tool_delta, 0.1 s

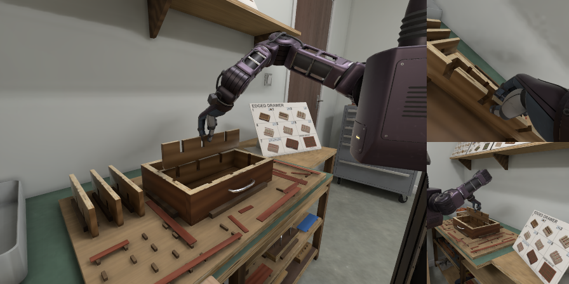R -20 144 616, -2 100 2, -69 -3 73, 7, tips 11 31 104, 20 50 106, 5 51 105, -9 35 47, -18 35 43. Base. Camera 322, 0 25 97, 100 0 0

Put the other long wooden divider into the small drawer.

R500459502499499500493t502515494i499491497m500493497r500500500l500500500 B500500500
